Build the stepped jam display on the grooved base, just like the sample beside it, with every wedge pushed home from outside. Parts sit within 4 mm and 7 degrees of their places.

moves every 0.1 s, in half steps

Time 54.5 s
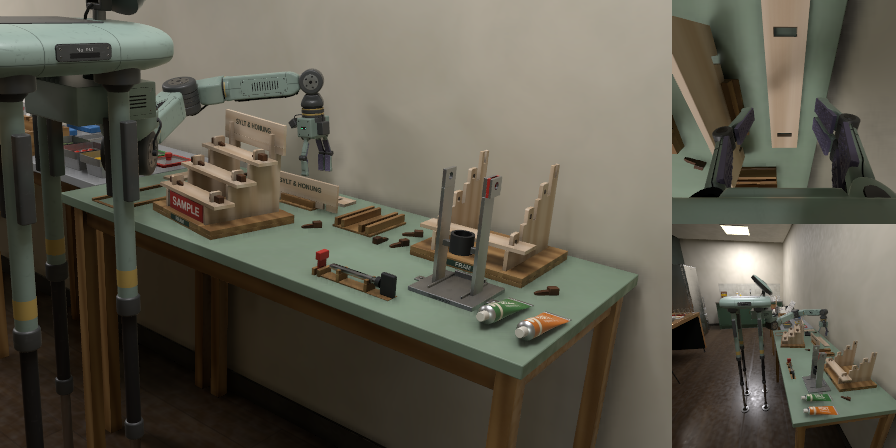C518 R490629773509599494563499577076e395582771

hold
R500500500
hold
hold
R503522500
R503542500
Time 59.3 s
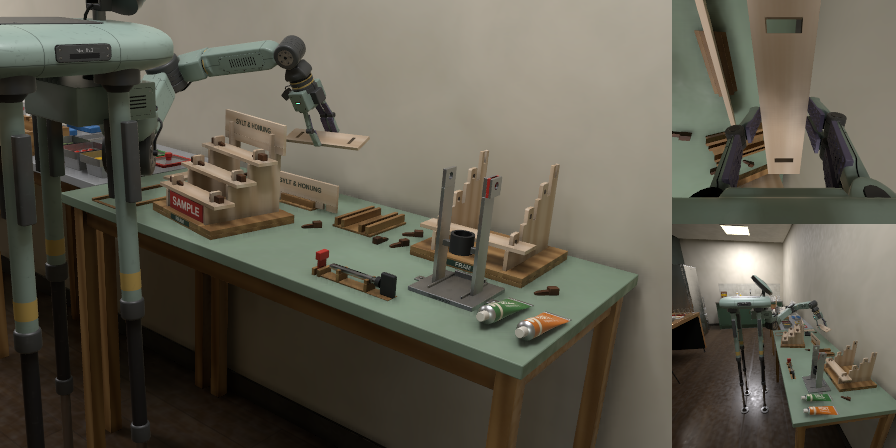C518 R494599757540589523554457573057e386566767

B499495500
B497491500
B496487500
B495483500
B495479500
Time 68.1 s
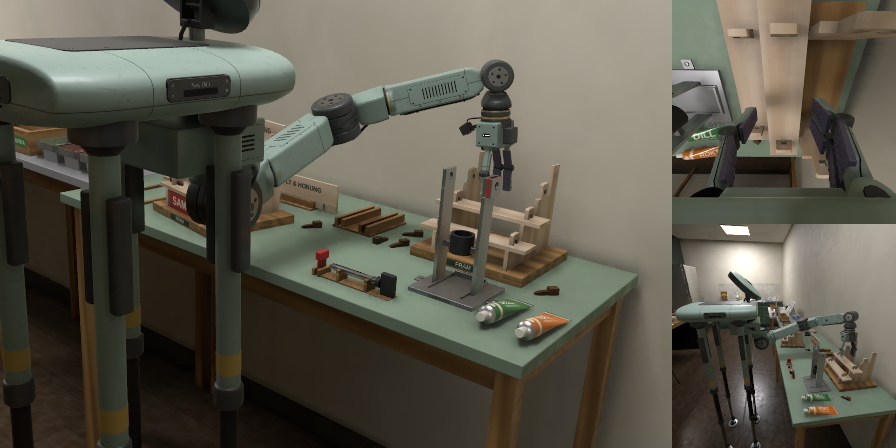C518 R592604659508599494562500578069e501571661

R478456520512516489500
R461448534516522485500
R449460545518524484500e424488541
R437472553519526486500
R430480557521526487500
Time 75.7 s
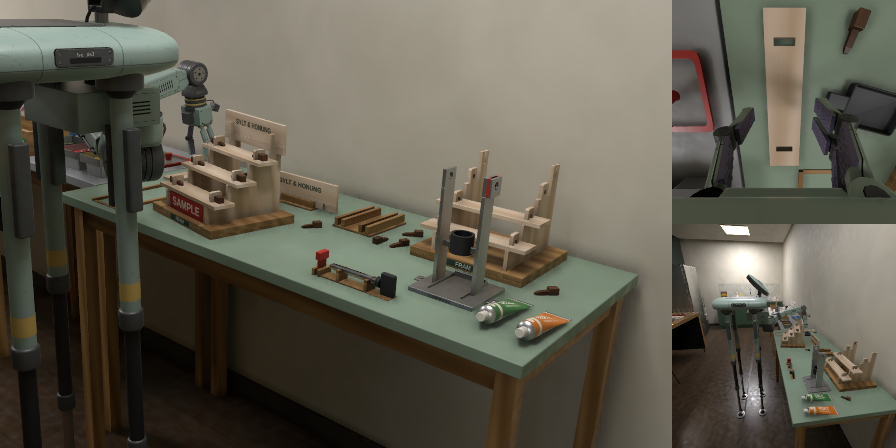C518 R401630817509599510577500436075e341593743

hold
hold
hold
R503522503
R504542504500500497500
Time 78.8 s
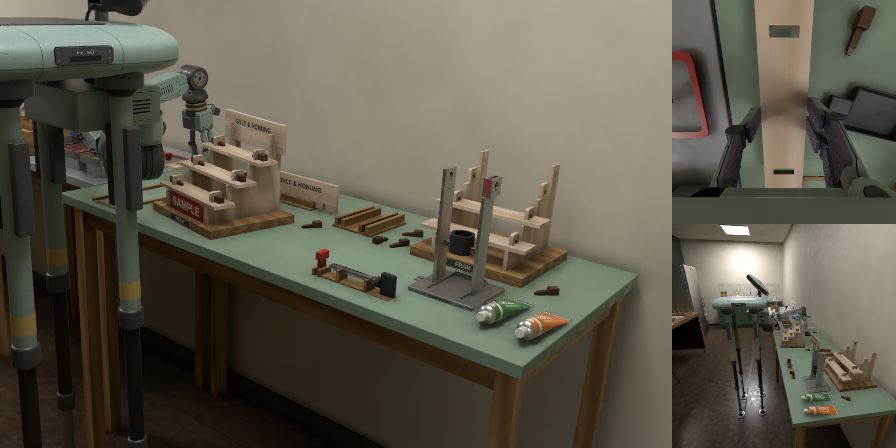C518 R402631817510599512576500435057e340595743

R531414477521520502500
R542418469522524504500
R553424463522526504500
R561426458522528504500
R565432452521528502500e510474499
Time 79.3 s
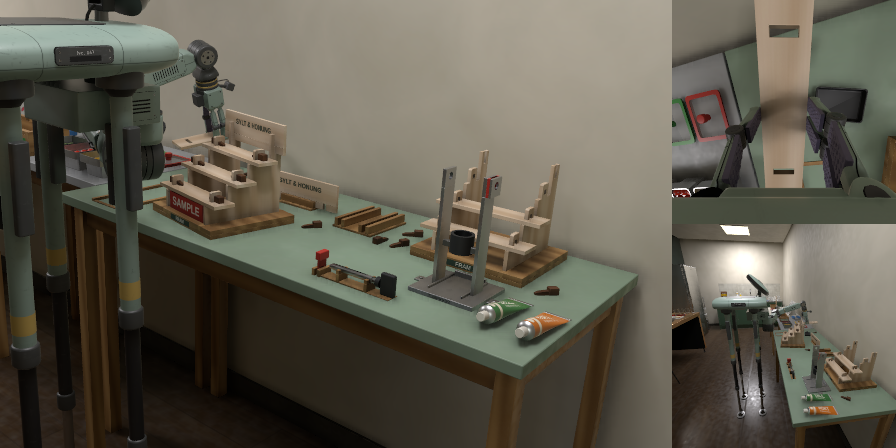C518 R414610809511595530560518422057e339585741

R567436449520528504500
R572440448518528502500
R573442447515528502500
R572448445513528502500
R571452444510528502500
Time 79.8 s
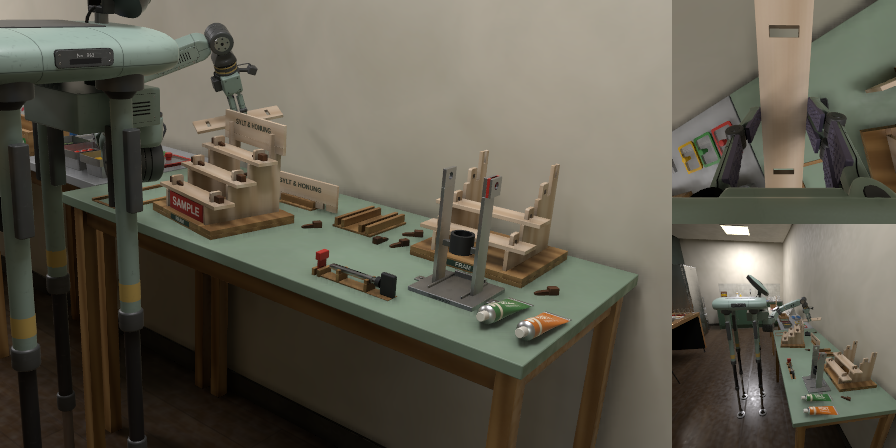C518 R433594795518589541538532413057e344577741

R574454441508528503500
R575458440506530503500
R578460440506530503500
R575464440503528503500
R571468444500526503500
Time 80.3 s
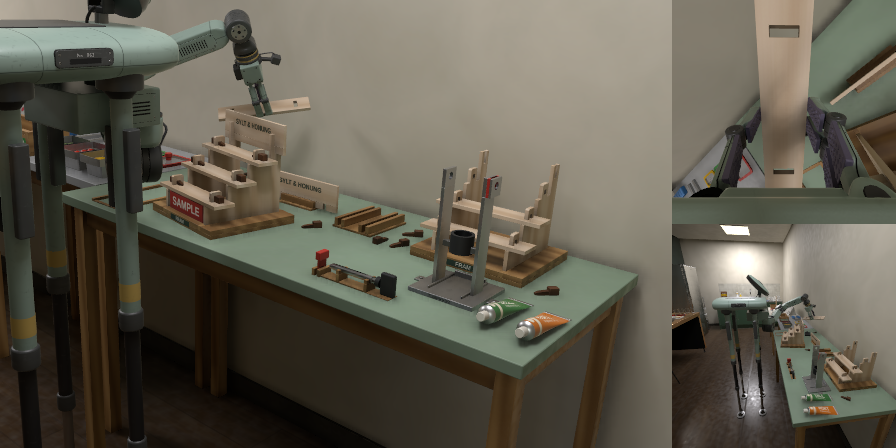C518 R450584781525588541516538409057e356569744

R559474452500522503500e546488512
R534486472500514500500
R510496491
hold
R499500501500500500500
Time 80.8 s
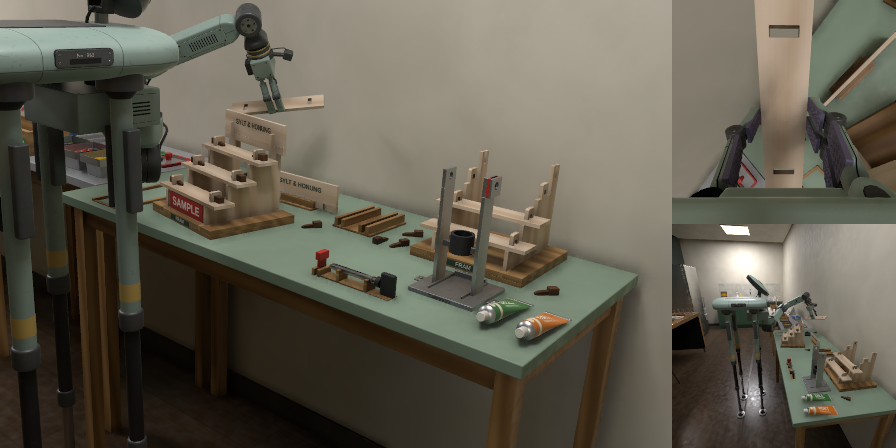C518 R460580772529588537503538408057e362567746

hold
B500498500
B500495500
B501491500
B501487500
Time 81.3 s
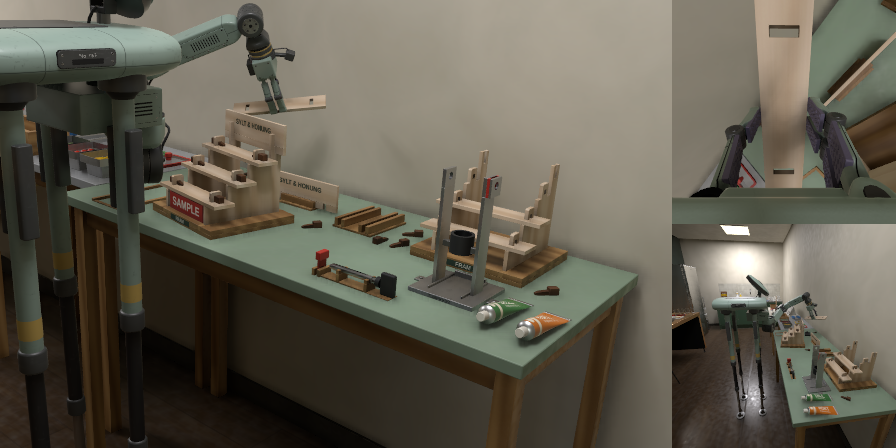C518 R462580771529588537503538408057e363567745

B502483500
B502480500
B502477500
B502474500
B503471500
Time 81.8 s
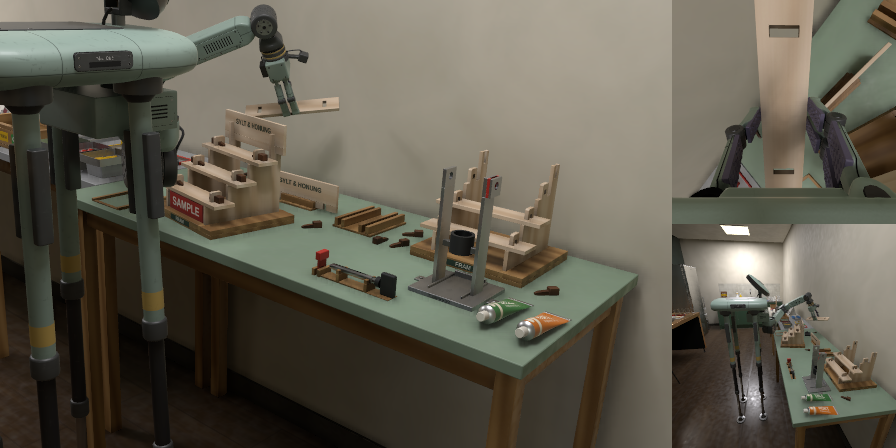C518 R472580764529588537503538408057e373567739

B503468500
B504466500
B504464500
B504461500
B503459500
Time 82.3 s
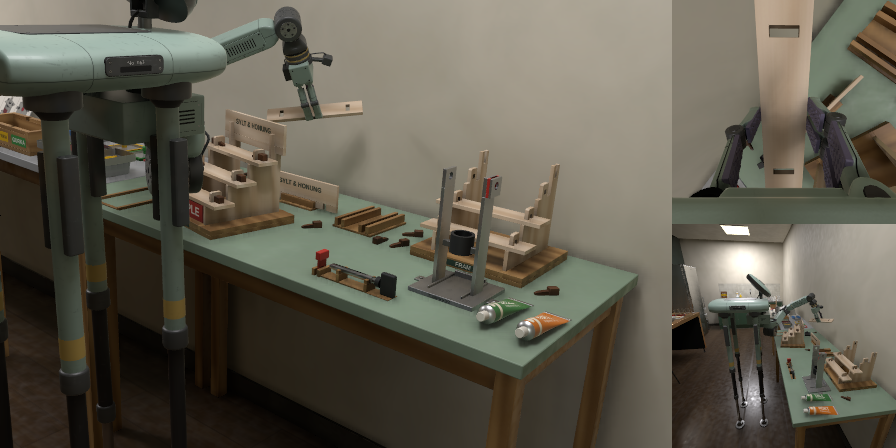C518 R489580754529588537503538408057e388567728

B504458500
B504457500
B504456500
B504454500
B505453500
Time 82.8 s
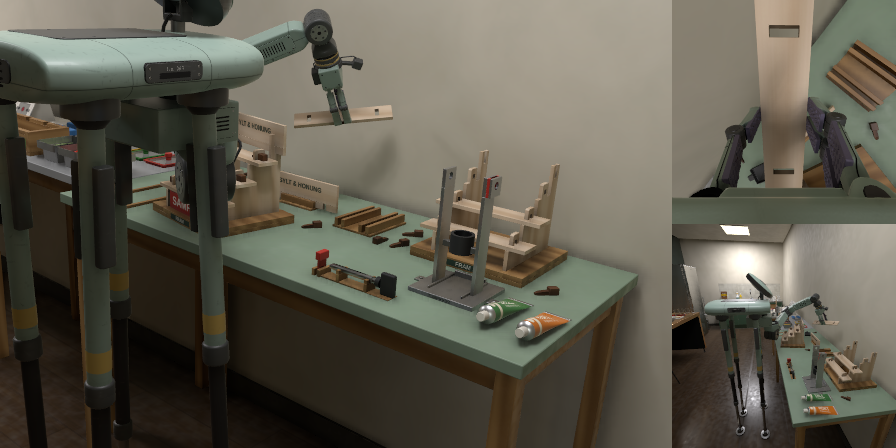C518 R506580742529588537503538408057e408567716

B505453500
B504454500
B504454500
B504456500
B504457500
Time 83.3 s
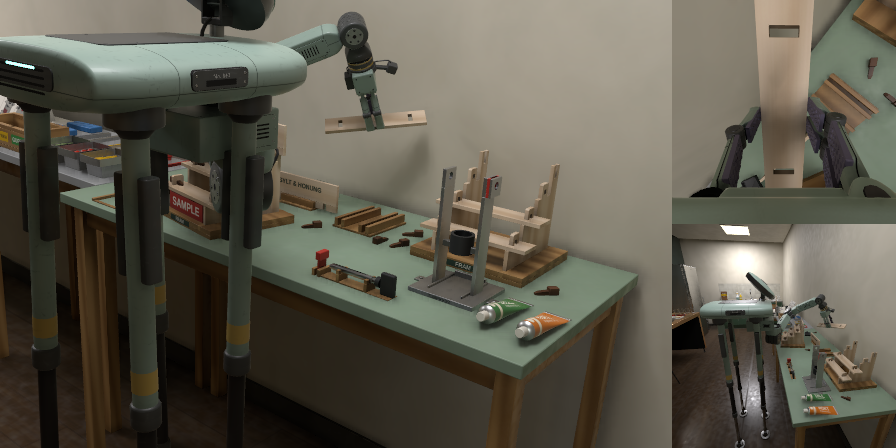C518 R528580728529588538503538408057e428567702

B504458500
R500498500 B504459500
B504460500
B504463500
B503466500
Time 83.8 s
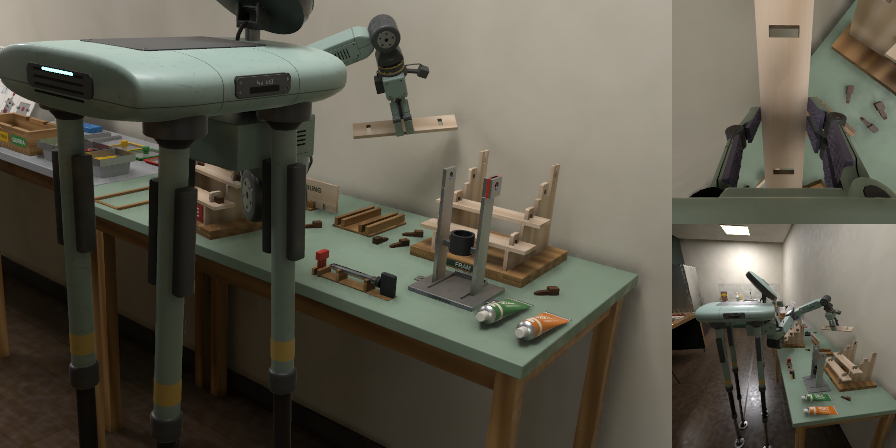C518 R546580716529588537503538408057e446567690

B503469500
B503471500
B503474501
B502477500
B502481500
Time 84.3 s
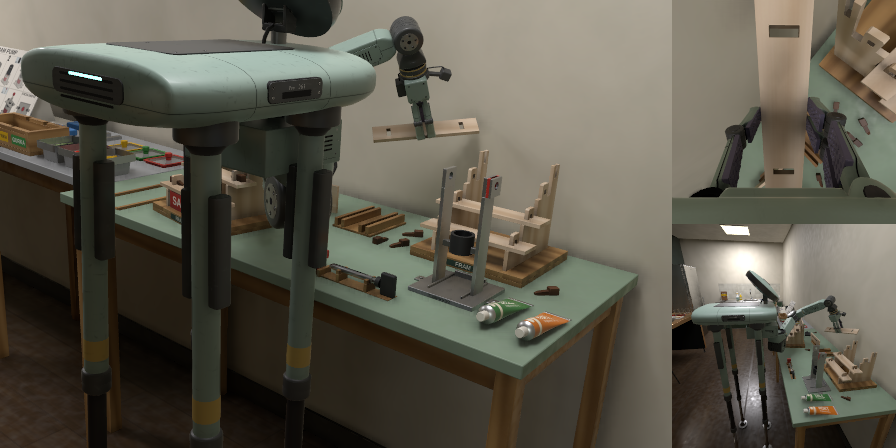C518 R557580709529588537503538408057e458567682

B501485500
B501489500
B501492500
B501495500
hold
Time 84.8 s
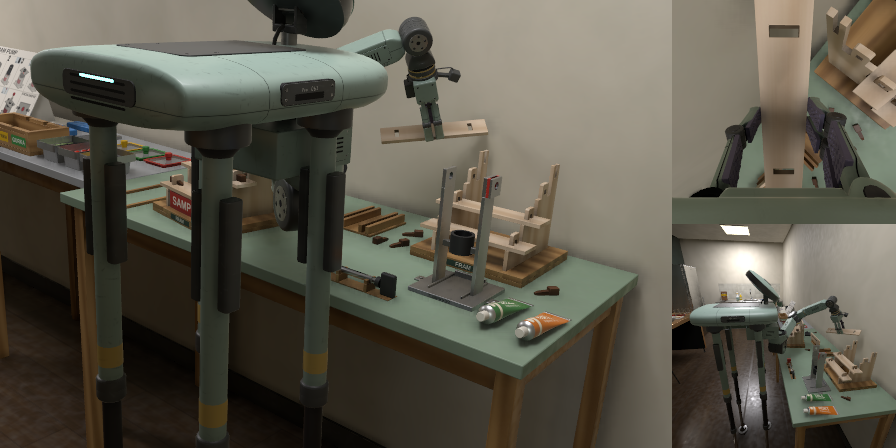C518 R561580706529588538503538408057e463567679

hold
hold
hold
hold
R527490476499512501500
R556482452498522504500
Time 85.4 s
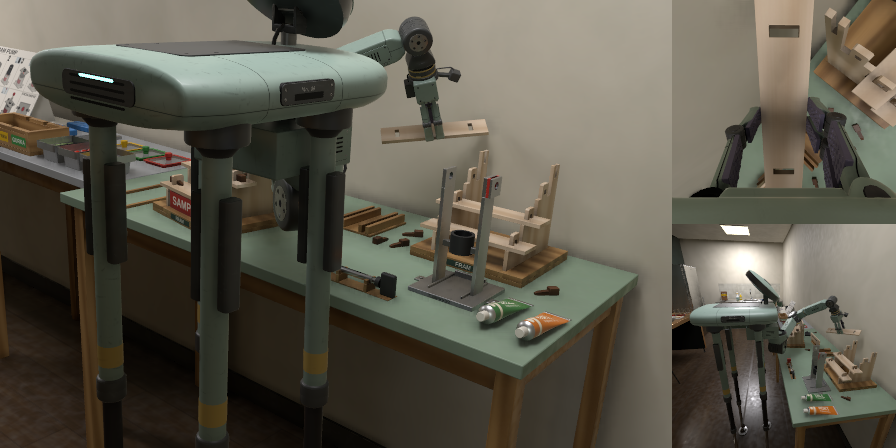C518 R563579705530588536500538407057e464567680

R578478434497530508500
R583480427494532508500
R584486426491534508500
R583494427491536511500
R578506429490536512500
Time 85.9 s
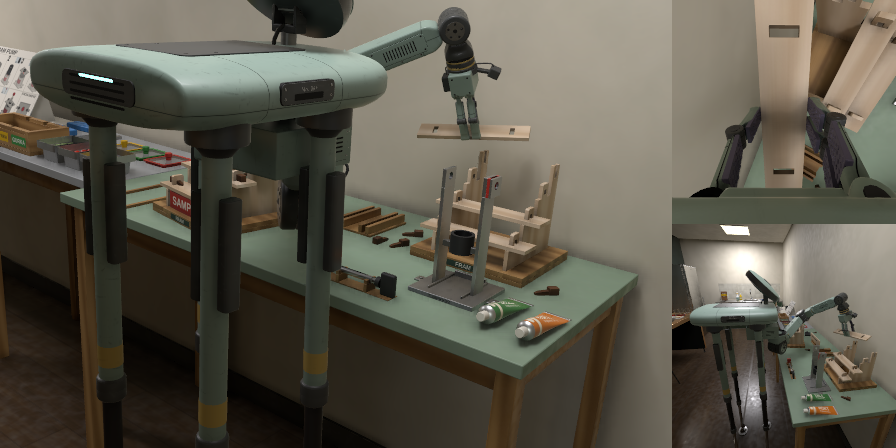C518 R584575686530593521470531410057e486561680

R573518431490534512500
R567536437488534514500
R558554445489532515500
R539568462492524512500
R521570478494518508500e526542514
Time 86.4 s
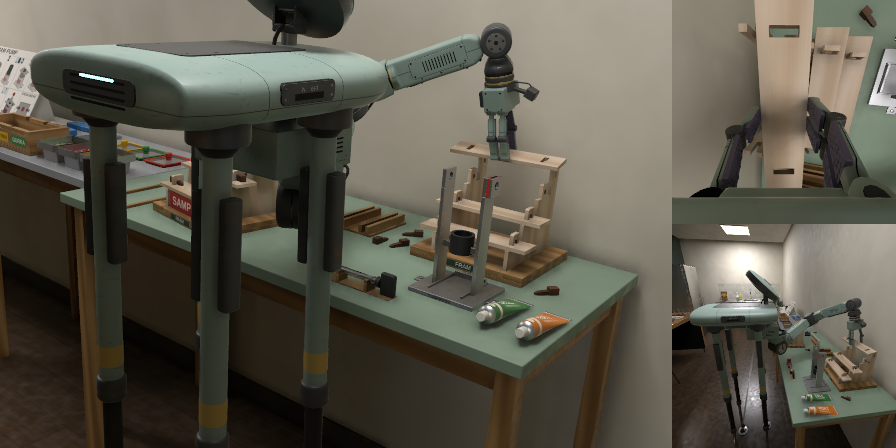C518 R600586671522598505442517420057e506564680

R508546490497510503500
R501518499
hold
hold
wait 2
R499502501
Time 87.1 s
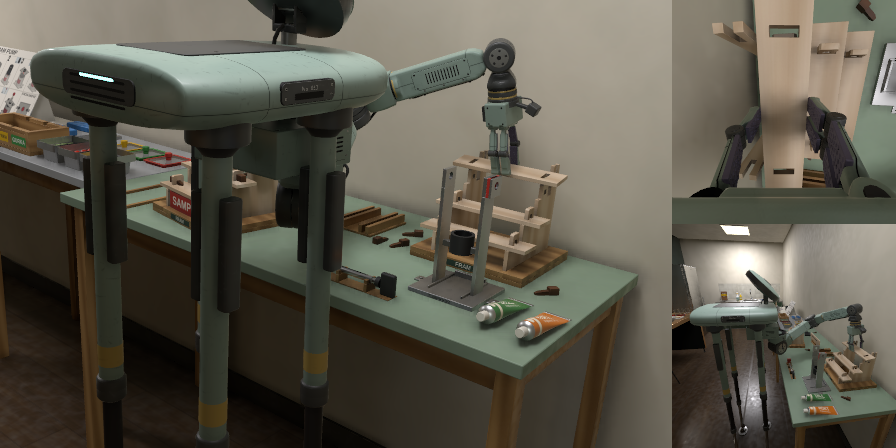C518 R601593670521598503439515423057e507568682

R500508503
R500512503499500501500
R500510500
R500506500
R500504500
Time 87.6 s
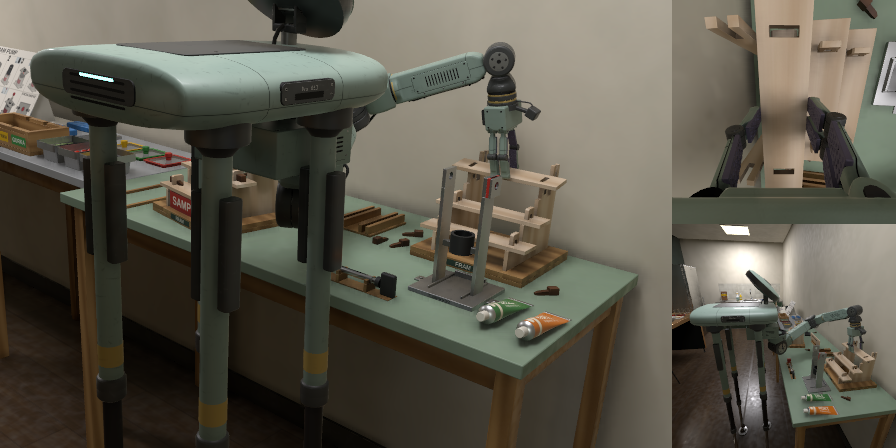C518 R601595670520598502438514423057e507570683

R501502501
R503502503
R503502503494500505500
R503506503487500509500
R503514503484500512500
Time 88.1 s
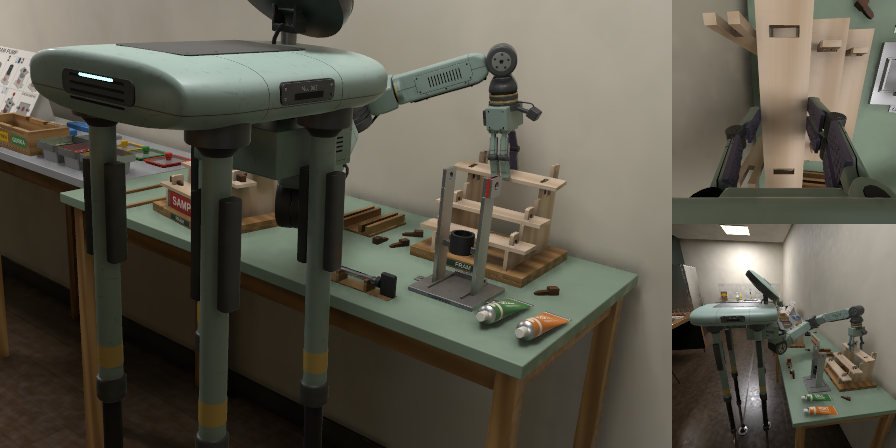C518 R602596671516599498438508422057e509570682

R501522501484500512500
R500526500491500508500
R501528499497500503500
R500522500
R499516501
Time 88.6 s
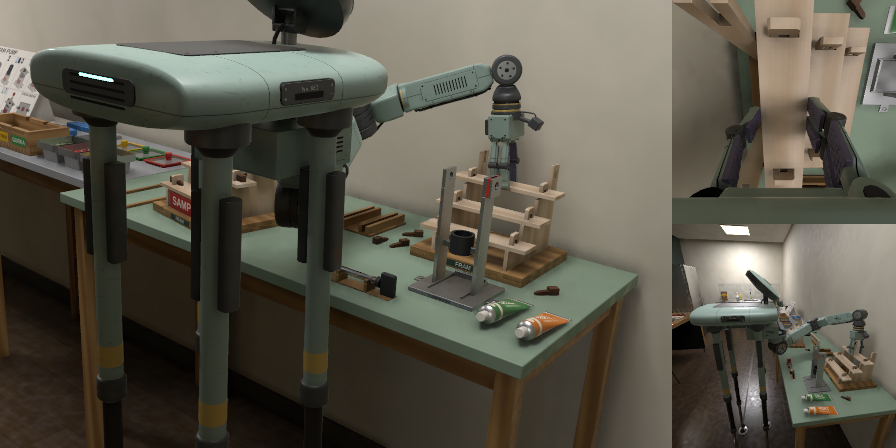C518 R602602671511599490438499422057e511574683

hold
hold
hold
R500500500500500500511
hold
hold
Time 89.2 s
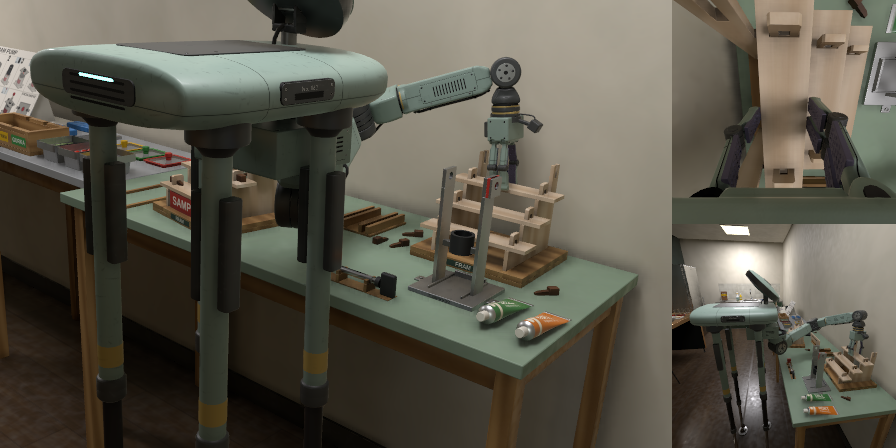C518 R602603671511599490438499422063e511575683

hold
hold
hold
R500490500
R500470500
R501454499
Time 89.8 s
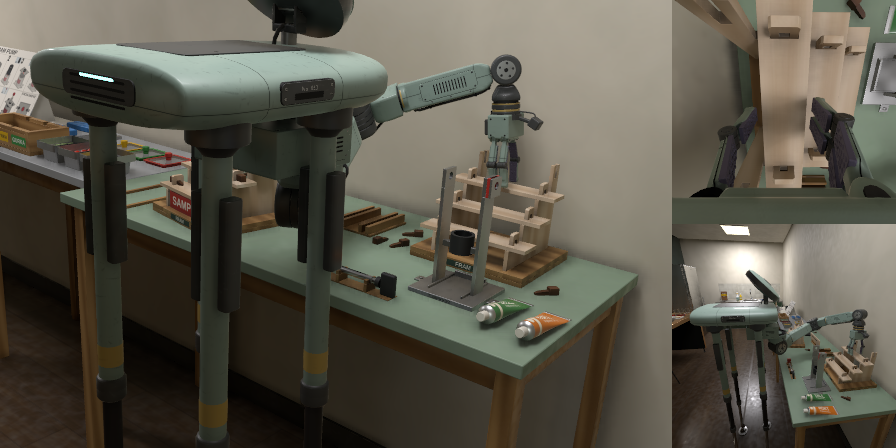C518 R602600671511599490438499422069e511573683

R501448499
R500460500
R500482500
hold
hold
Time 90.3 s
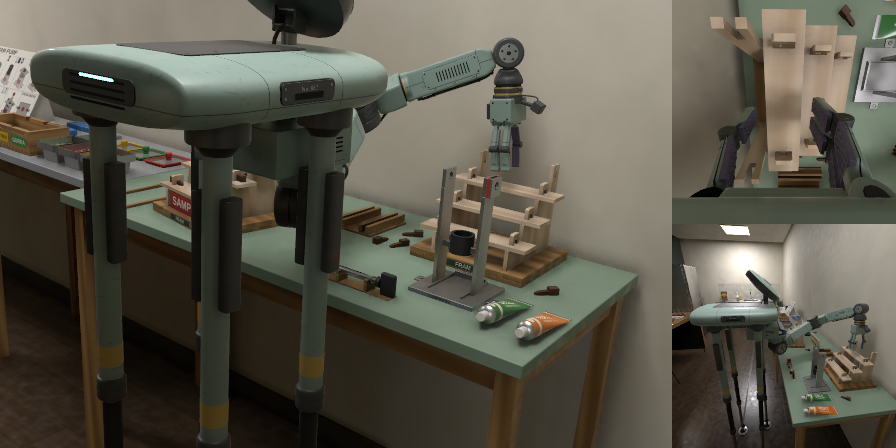C518 R602593671511599490438499422069e513569681

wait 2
B496499500
B484496500
B469492499
B455489499
B449487499
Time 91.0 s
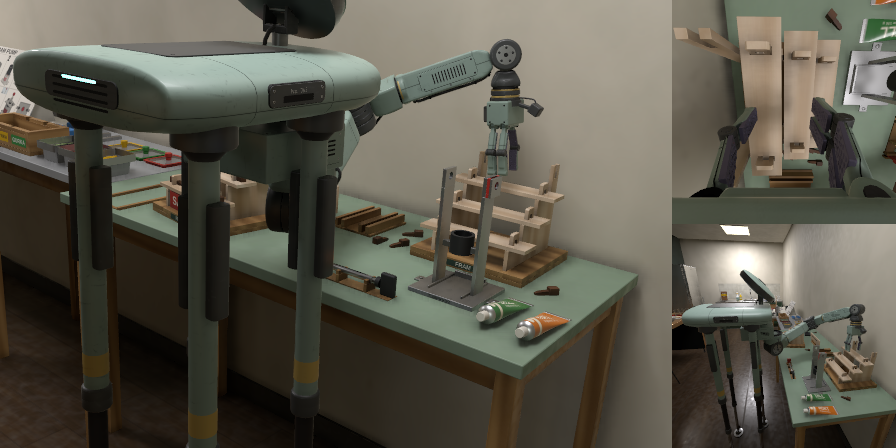C518 R597593661511599490438499422069e508569670

B450488499
B459490499
B473493499
B489497500
hold
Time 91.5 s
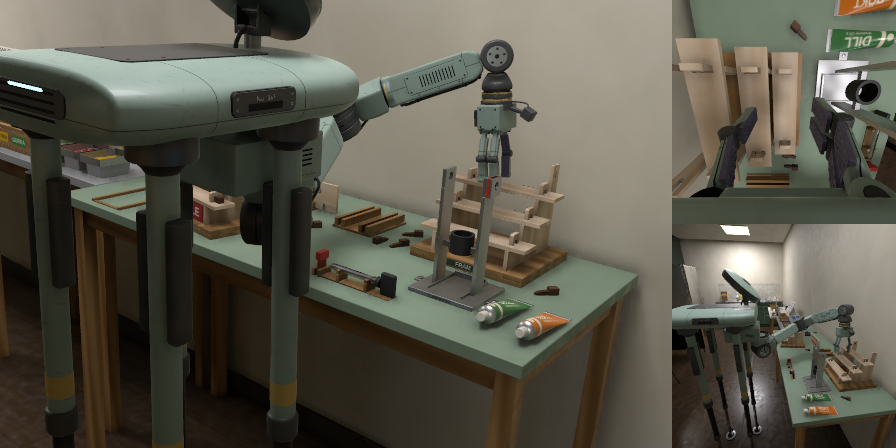C518 R589592642511599491437500422069e501569653

hold
hold
hold
hold
hold
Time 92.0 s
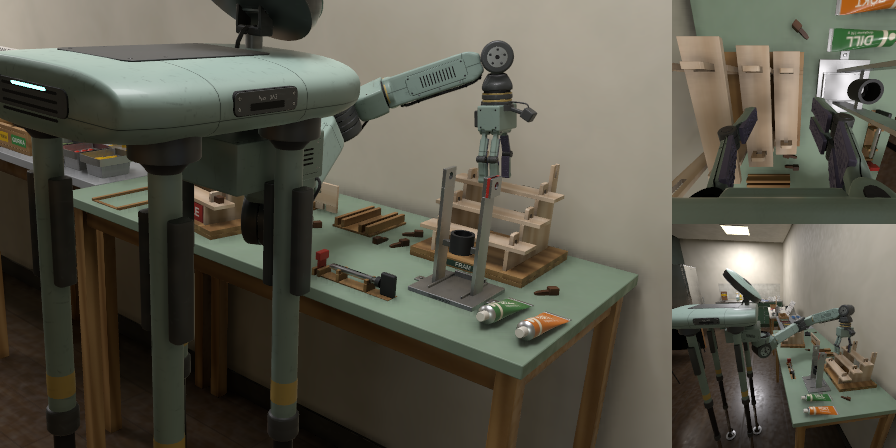C518 R590593643511599490437499422069e501569653

R484484518506492495497
R466470540513482488489
R445476564515476484500
R436496578515474484489
R434510588513472488500
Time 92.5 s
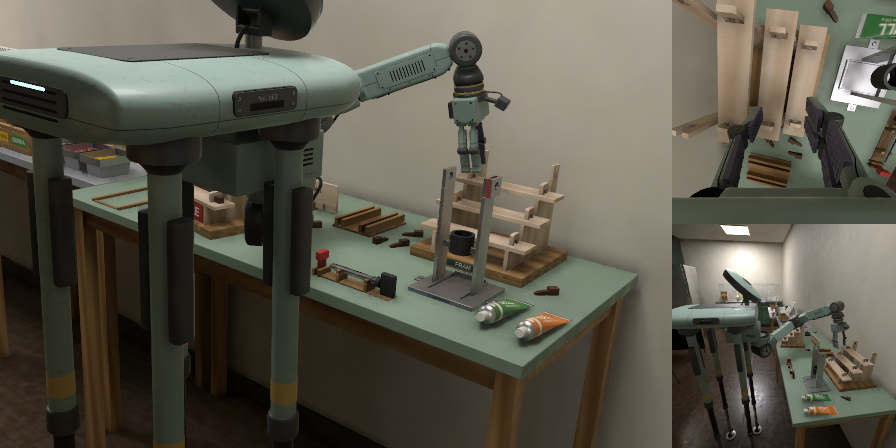C518 R578589657523597505453515413051e485568656

R432516589510472491489
R437522588506472495500
R440530588502470496489
R445540585496470498500
R448552583489470500492
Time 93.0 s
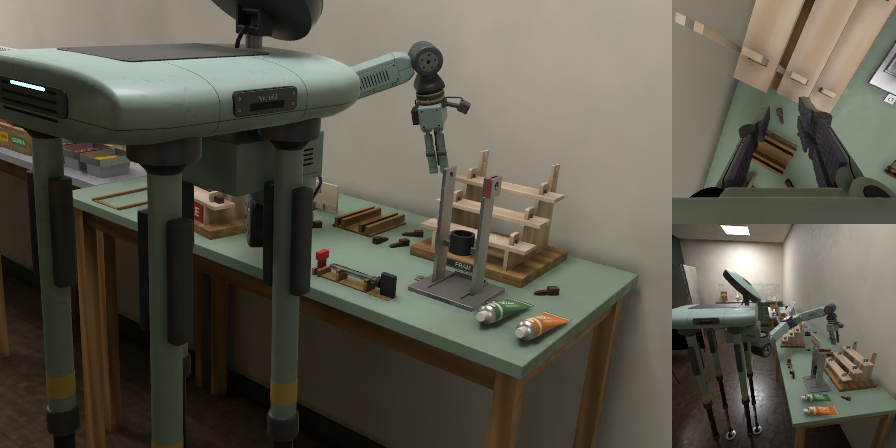C518 R562597680524596512478517404035e467573658

R459566570484474501500
R469584561481476503500
R483596540481480503500
R490604528484484504500
R494596514490490501500
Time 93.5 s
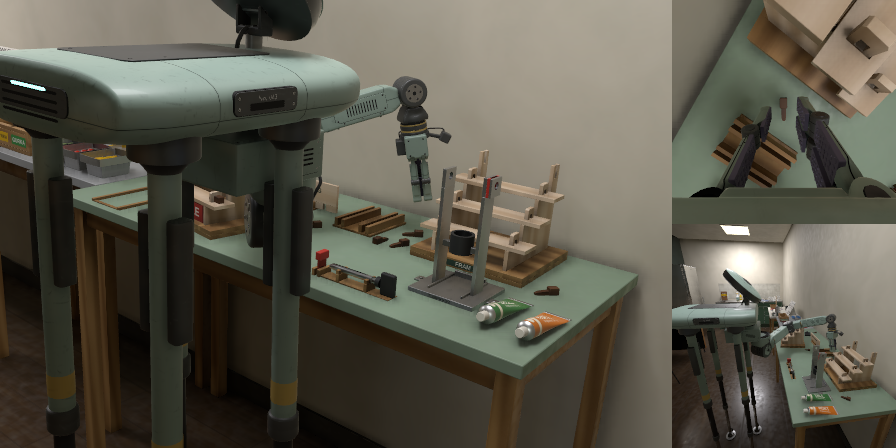C518 R556621692521598501497502400032e463585660

R497580506494494500500e493550507
R500548500
hold
hold
hold
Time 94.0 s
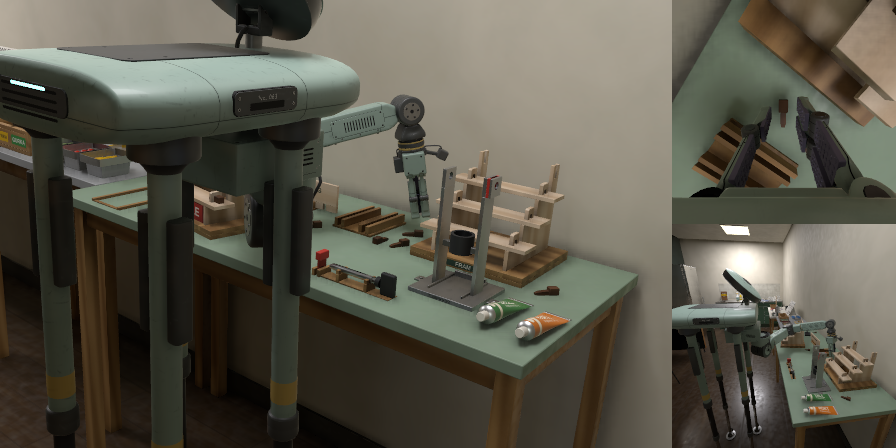C518 R556629693521598500498500400032e462592661

hold
R500500500
hold
R500512500
R503534500
R504546502500502500500
R501544501
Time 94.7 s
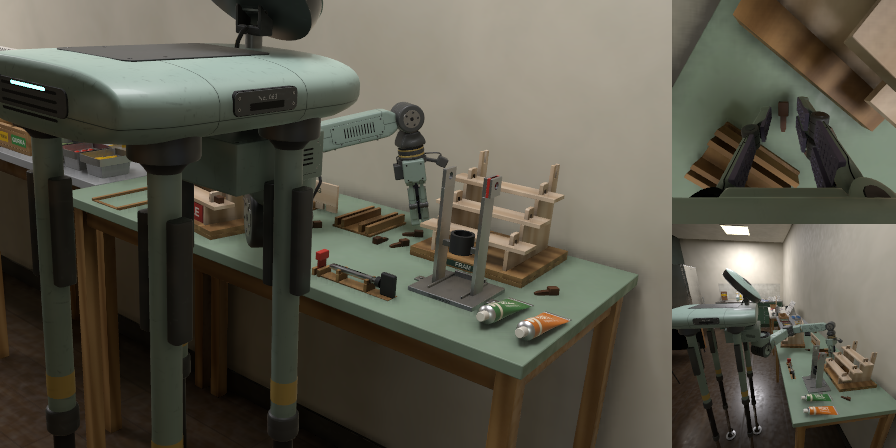C518 R557635693521598500498500400032e461595661

R500536500
R500532500
R500524500
R500512500
hold
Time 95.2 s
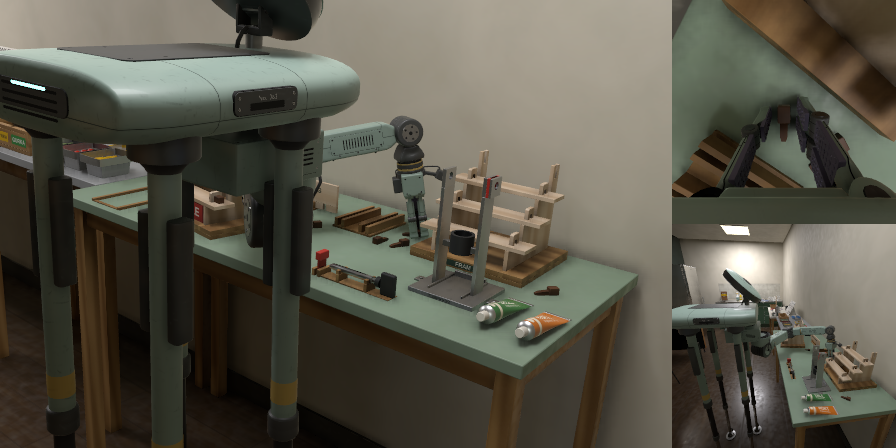C518 R556642693521598500498500400032e460598662

hold
R500500500500500500468
hold
hold
hold
